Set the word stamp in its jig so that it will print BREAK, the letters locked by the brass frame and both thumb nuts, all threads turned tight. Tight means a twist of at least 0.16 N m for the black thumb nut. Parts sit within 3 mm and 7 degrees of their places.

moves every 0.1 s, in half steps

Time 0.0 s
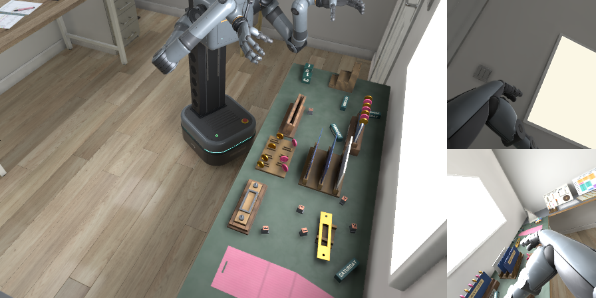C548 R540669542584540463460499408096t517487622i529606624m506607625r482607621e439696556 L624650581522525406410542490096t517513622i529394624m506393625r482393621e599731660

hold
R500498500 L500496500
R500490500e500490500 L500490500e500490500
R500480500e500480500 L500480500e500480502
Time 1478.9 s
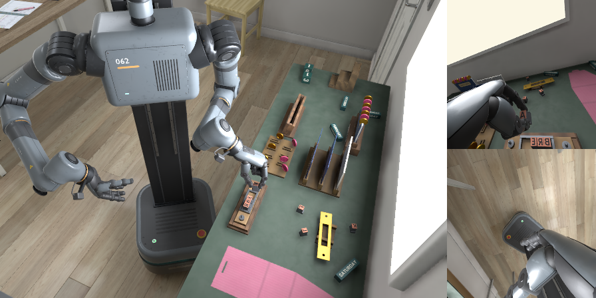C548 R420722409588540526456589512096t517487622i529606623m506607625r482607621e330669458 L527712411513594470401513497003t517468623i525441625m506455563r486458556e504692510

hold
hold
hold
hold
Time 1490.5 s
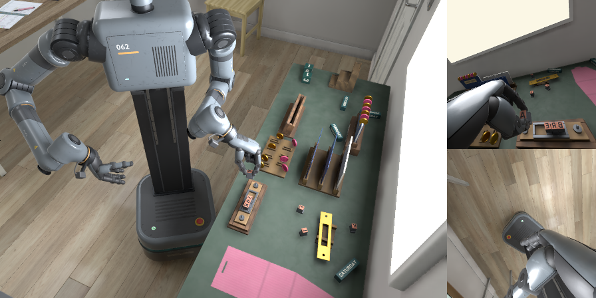C548 R417722427588540526456589512096t517487622i529606623m506607625r482607621e326669476 L523711423513594468401513499003t517468623i525441625m506455563r486458556e499694523

hold
hold
L500502498
hold
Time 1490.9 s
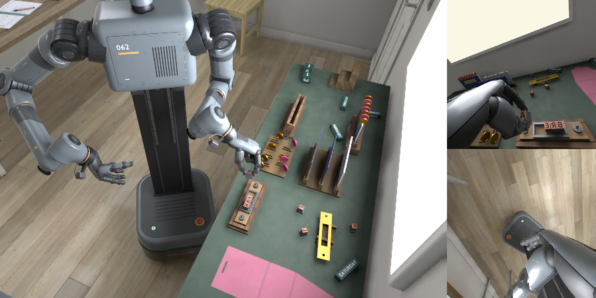C548 R417723426588540526456589513096t517487622i529606623m506607625r482607621e326669476 L523712422513594468401513499003t517468623i525441625m506455563r486458556e499694524

hold
L502496510
L502496518502498502500
L501498524502498500500
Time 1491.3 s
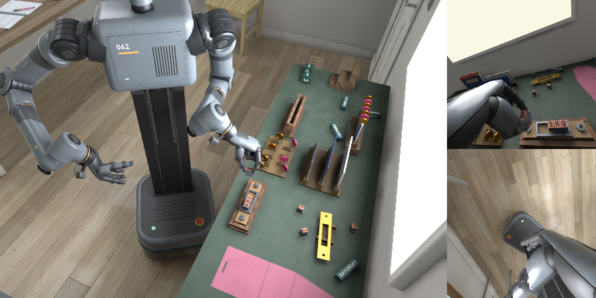C548 R417723426588540526456589512096t517487622i529606623m506607625r482607621e326669476 L523711425512594469401512498003t517468623i525441625m506455563r486458556e499694525

L500502527500498498500
L500502518
hold
hold
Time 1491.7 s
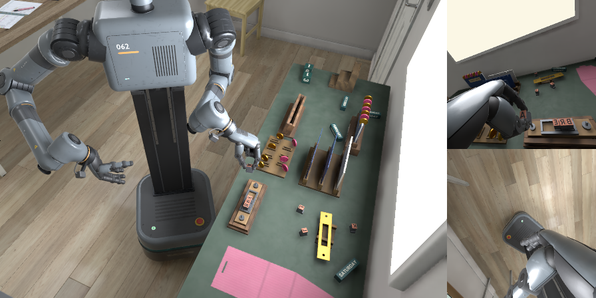C548 R417722426588540526456589512096t517487622i529606623m506607625r482607621e326669476 L523711429513594469401513498003t517468623i525441625m506455563r486458556e499692530

hold
hold
hold
B509500500
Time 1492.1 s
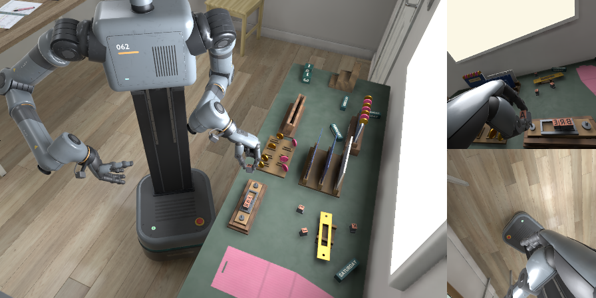C548 R417722426588540526456589512096t517487622i529606623m506607625r482607621e326669476 L523711428513594469401513498003t517468623i525441625m506455563r486458556e499692529

B523500500
B535500500
B539500500
B533500500
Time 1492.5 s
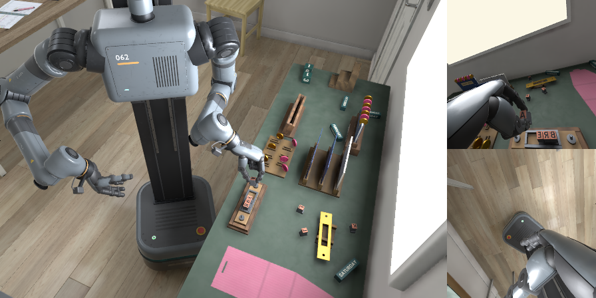C548 R420723410588540526456589513096t517487622i529606623m506607625r482607621e329669463 L526712412513594469401513498003t517468623i525441625m506455563r486458556e501692516

B518500500
hold
hold
hold
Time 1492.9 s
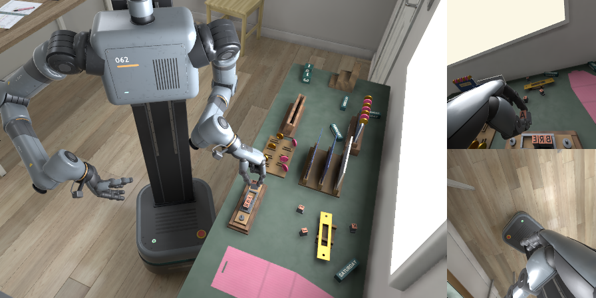C548 R420722410588540526456589512096t517487622i529606623m506607625r482607621e330669458 L526711412513594469401513498003t517468623i525441625m506455563r486458556e502692512

hold
hold
hold
hold
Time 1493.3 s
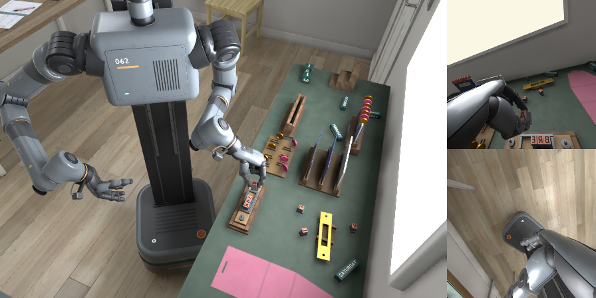C548 R420723409588540526456589513096t517487622i529606623m506607625r482607621e329669459 L526712411513594469401513498003t517468623i525441625m506455563r486458556e502692512

L503496493e509506486
L505496478500500502500e516514472
L508500472e513514468
L509502475500498500500
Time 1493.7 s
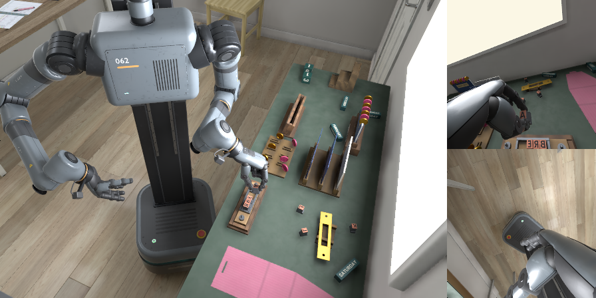C548 R420723409588540526456589513096t517487622i529606623m506607625r482607621e329669459 L528711406513594469401513498003t517468623i525441625m506455563r486458556e504694507

L505502487
hold
hold
hold
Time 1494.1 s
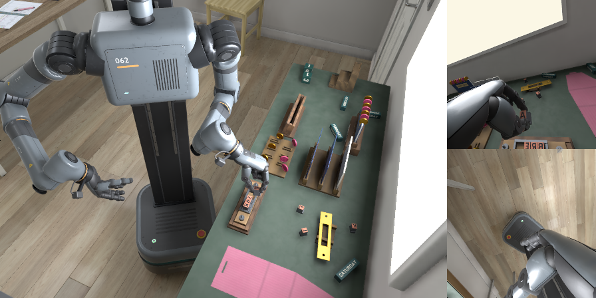C548 R420723409588540526456589512096t517487622i529606623m506607625r482607621e329669459 L528712405513594469401513497003t517468623i525441625m506455563r486458556e504695505

B499500500
B490500500
B476500500
B464500500
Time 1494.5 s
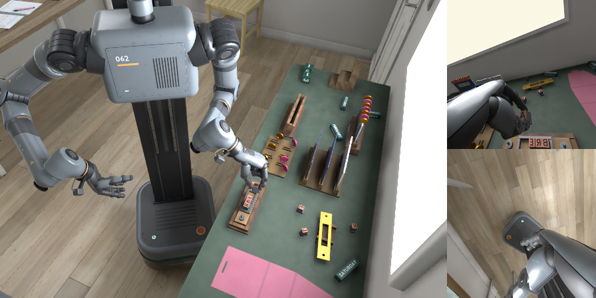C548 R419723414588540526456589513096t517487622i529606623m506607625r482607621e329669463 L527712411513594470401513497003t517468623i525441625m506455563r486458556e503695510

B462500500
B469500500
B484500500
hold
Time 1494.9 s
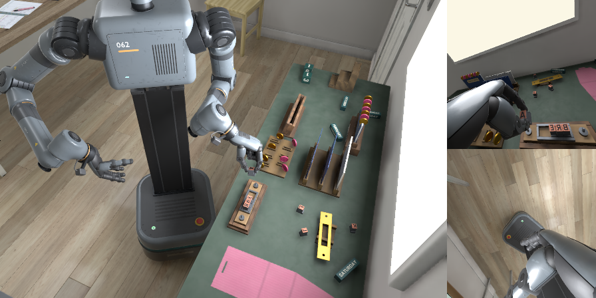C548 R417722428588540525456589512096t517487622i529606623m506607625r482607621e326669476 L525711424513594468401513497003t517468623i525441625m506455563r486458556e501695523

hold
hold
hold
hold
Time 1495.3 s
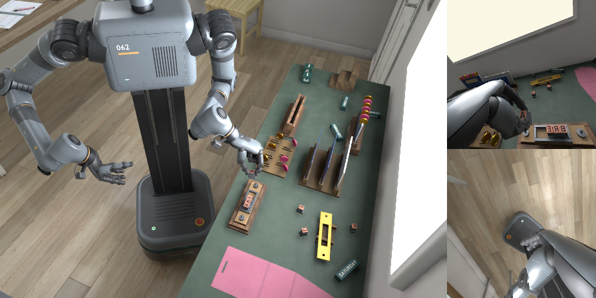C548 R417722426588540526456589512096t517487622i529606623m506607625r482607621e326669476 L525711423513594469401513497003t517468623i525441625m506455563r486458556e501695522

hold
hold
L499500506502500500500
L499496521
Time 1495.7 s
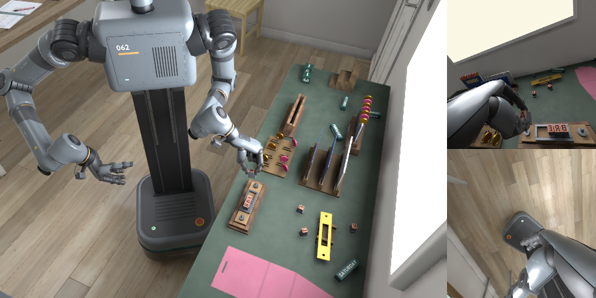C548 R417723426588540526456589513096t517487622i529606623m506607625r482607621e326669476 L525711424513594470401513497003t517468623i525441625m506455563r486458556e501694523

L496498528
L496504526
L497504513
hold
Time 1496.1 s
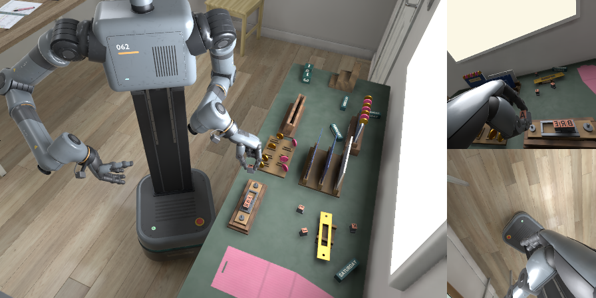C548 R417723426588540526456589512096t517487622i529606623m506607625r482607621e326669476 L524712428513594470401513497003t517468623i525441625m506455563r486458556e501692528

hold
hold
L500500502 B501500500
B510500500
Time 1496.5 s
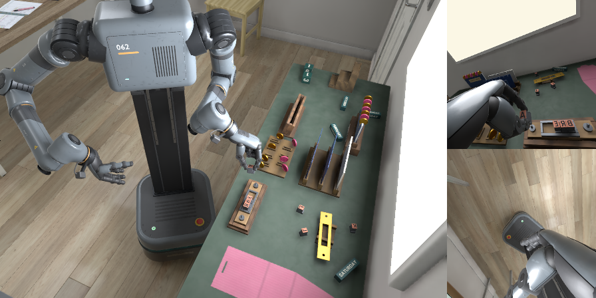C548 R417722426588540525456589512096t517487622i529606623m506607625r482607621e326669476 L524712428513594470401513497003t517468623i525441625m506455563r486458556e501692528

B524500500
B536500500
B538500500
B531500500
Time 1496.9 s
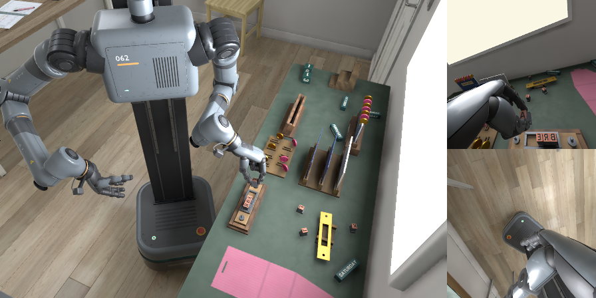C548 R420723410588540526456589513096t517487622i529606623m506607625r482607621e329669463 L527712412513595470401513497003t517468623i525441625m506455563r486458556e503692515

B516500500
hold
hold
hold
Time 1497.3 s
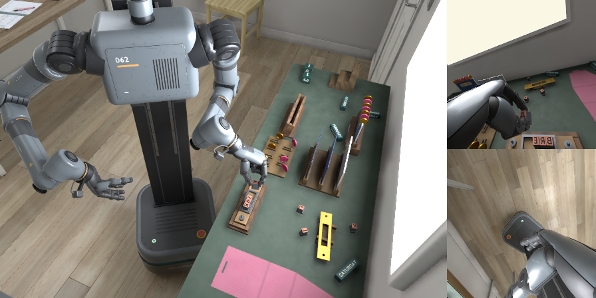C548 R420722410588540525456589512096t517487622i529606623m506607625r482607621e329669459 L527711412513594469401513497003t517468623i525441625m506455563r486458556e504692511

hold
hold
hold
hold
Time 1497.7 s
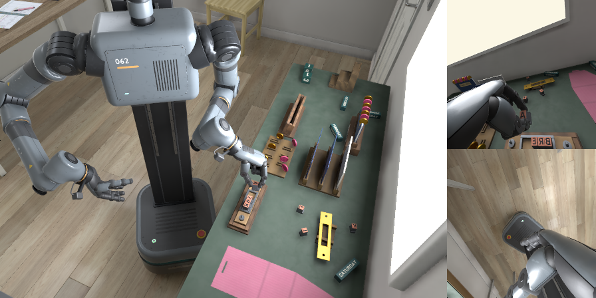C548 R420723409588540526456589513096t517487622i529606623m506607625r482607621e329669459 L527712411513594470401513497003t517468623i525441625m506455563r486458556e504692511

L487496497500504500500
L474496485500510500500
L471500480500512500500
L471502482498510500500
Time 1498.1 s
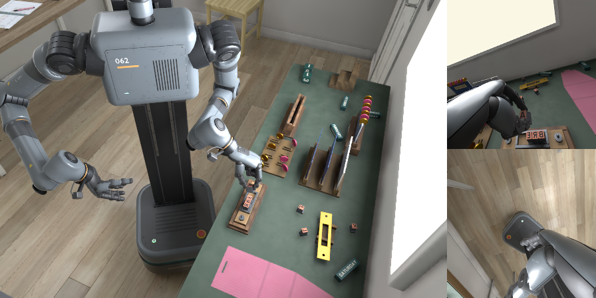C548 R420723409588540526456589513096t517487622i529606623m506607625r482607621e329669459 L522712408511594469401513504003t517468623i525441625m506455563r486458556e504693510

L482502492498506500500
L494500499
hold
hold
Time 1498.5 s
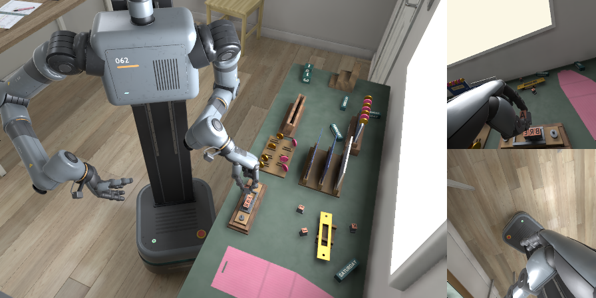C548 R420723409588540526456589512096t517487622i529606623m506607625r482607621e329669459 L520712407511594468401513505003t517468623i525441625m506455563r486458556e504693509

B500500501
B500500511
B500500529
R502500500 B500500547
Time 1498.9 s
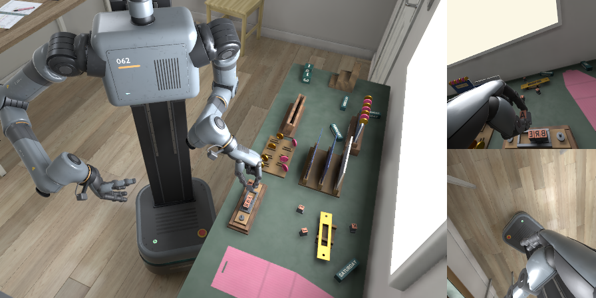C548 R424723408587540530456589510096t517487622i529606623m506607625r482607621e330669455 L524711412513594469401513500003t517468623i525441625m506455563r486458556e503693512

L504500501 B500500553
B500500547
L500500500 B500500532
hold
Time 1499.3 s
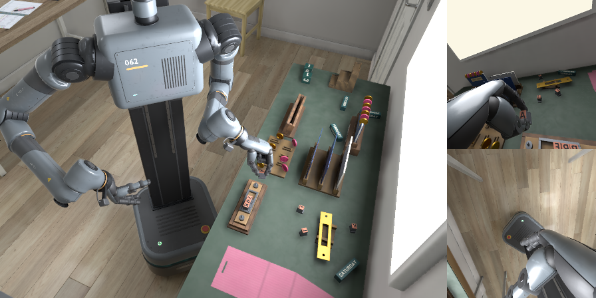C548 R434723406582540541455589504096t517487622i529606623m506607625r482607621e336669439 L533712423516594470402513487003t517468623i525441625m506455563r486458556e498693520

hold
L498500498
hold
hold
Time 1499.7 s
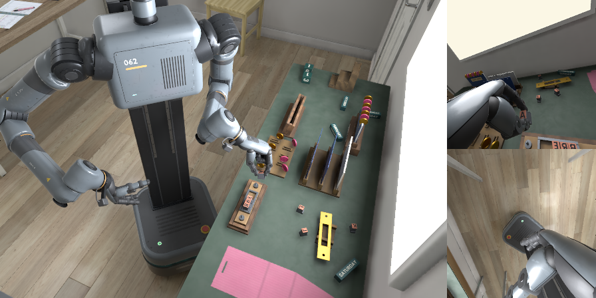C548 R433723406582540540455589505096t517487622i529606623m506607625r482607621e336669440 L533712422516594470402513488003t517468623i525441625m506455563r486458556e498693520

hold
hold
L504498509500498500500
L508496519502496502500
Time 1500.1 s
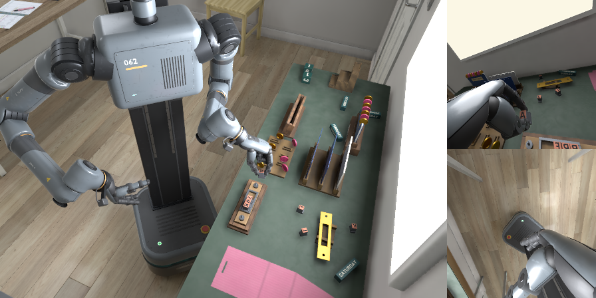C548 R433723406582540540455589505096t517487622i529606623m506607625r482607621e336669440 L533711423516594471402513487003t517468623i525441625m506455563r486458556e498693520

L510498524502494500500
L508504525500494498500
L506504515
L503500503500498500500
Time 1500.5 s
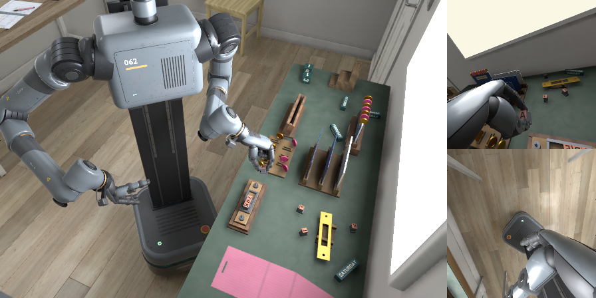C548 R433723406582540540455589505096t517487622i529606623m506607625r482607621e336669440 L535712427517594471402513484003t517468623i525441625m506455563r486458556e497691524

hold
hold
B500500498
B500500488
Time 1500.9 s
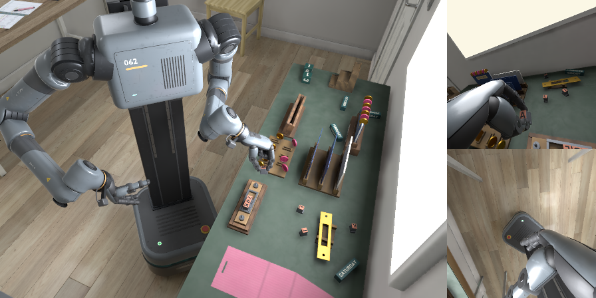C548 R433723406582540540455589505096t517487622i529606623m506607625r482607621e336669440 L535712427517594472402513484003t517468623i525441625m506455563r486458556e497691524

B500500471
R498500500 B500500454
B500500448
B500500453
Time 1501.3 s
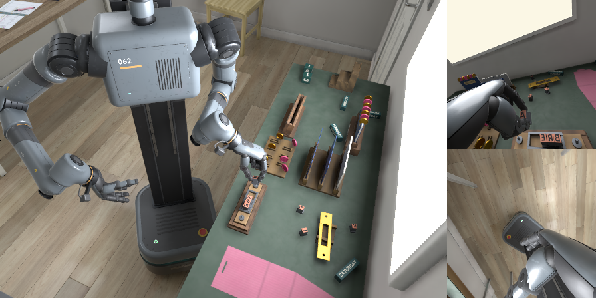C548 R423723408587540529456589511096t517487622i529606623m506607625r482607621e331669452 L526712415513594470401513497003t517468623i525441625m506455563r486458556e501691517

L498500500 B500500469
B500500488
R504500499 L502500502
hold
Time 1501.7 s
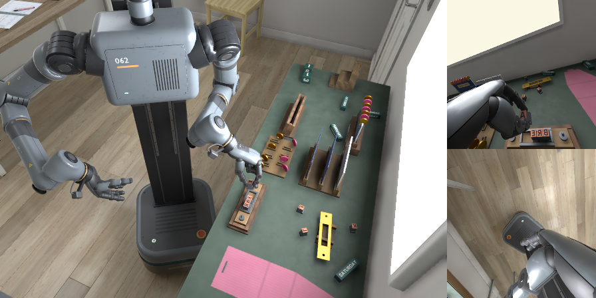C548 R420723409588540525456589513096t517487622i529606623m506607625r482607621e329669459 L523712412512594469401513501003t517468623i525441625m506455563r486458556e503691513

hold
L500500500
hold
hold
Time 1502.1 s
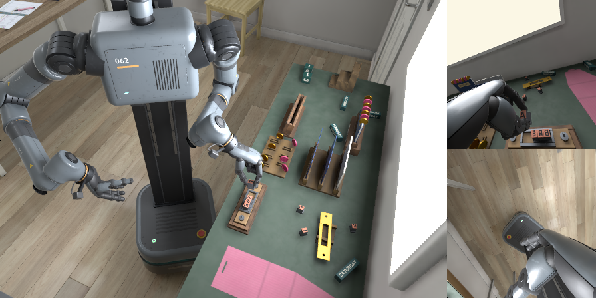C548 R420723409588540526456589512096t517487622i529606623m506607625r482607621e330669458 L524712412512594469401513501003t517468623i525441625m506455563r486458556e503691514

L506498488
L511496477500498502500
L514500472500496502500
L512504473
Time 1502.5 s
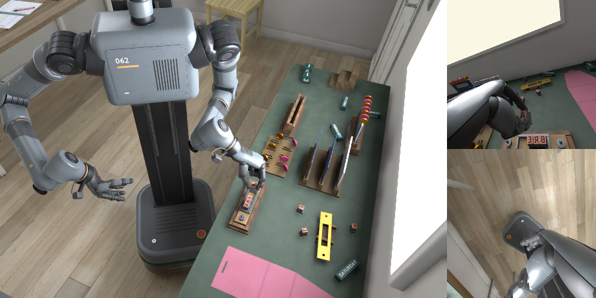C548 R420723409588540526456589512096t517487622i529606623m506607625r482607621e330669458 L526712407512594469401512499003t517468623i525441625m506455563r486458556e503693509

L509502484
L503500495
hold
hold
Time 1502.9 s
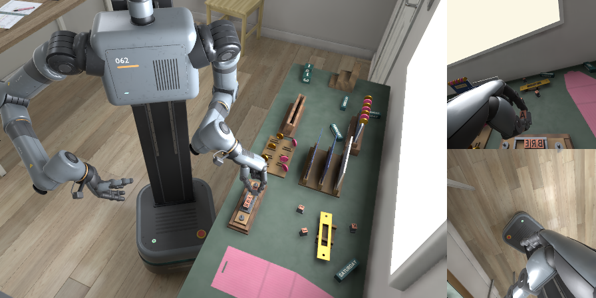C548 R420723409588540526456589512096t517487622i529606623m506607625r482607621e330669458 L527712406512594469401513499003t517468623i525441625m506455563r486458556e503694506

B499500500
B490500500
B475500500
B463500500
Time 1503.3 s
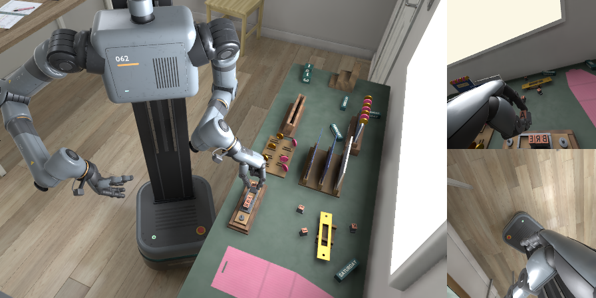C548 R419723414588540526456589513096t517487622i529606623m506607625r482607621e329669463 L526712411512595470401512499003t517468623i525441625m506455563r486458556e502694511

B461500500
L500496508498500498500 B470500500
L501502496 B485500500
hold
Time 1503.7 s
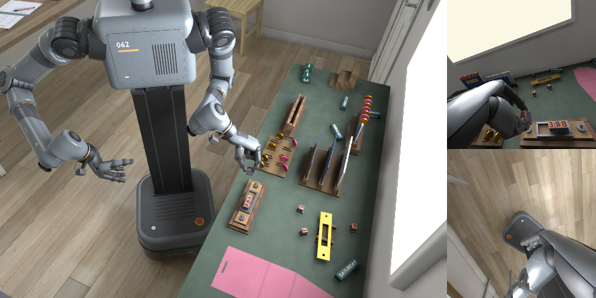C548 R417722428588540525456589512096t517487622i529606623m506607625r482607621e326669476 L523711425513594468401513499003t517468623i525441625m506455563r486458556e500694524

hold
hold
hold
hold
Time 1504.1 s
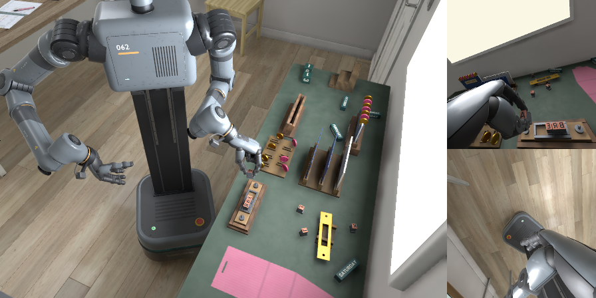C548 R417723426588540526456589512096t517487622i529606623m506607625r482607621e326669476 L524712423513594469401513499003t517468623i525441625m506455563r486458556e500694524

hold
hold
L501500506
L501496520502498502500
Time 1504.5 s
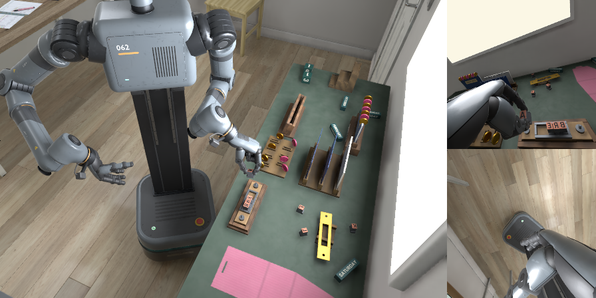C548 R417723426588540526456589513096t517487622i529606623m506607625r482607621e326669476 L524712424513594469401513499003t517468623i525441625m506455563r486458556e500694525

L500498527502498500500
L500502525500498498500
L499502513
hold
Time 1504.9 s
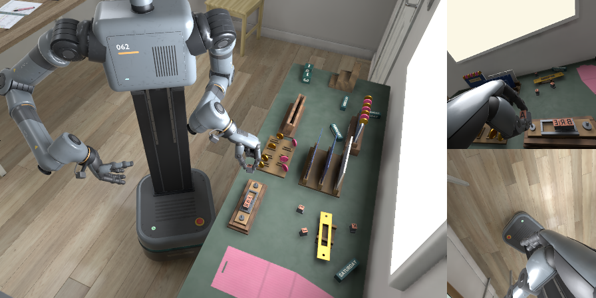C548 R417723426588540526456589512096t517487622i529606623m506607625r482607621e326669476 L523712428513594469401513498003t517468623i525441625m506455563r486458556e499692529

hold
hold
B501500500
B510500500
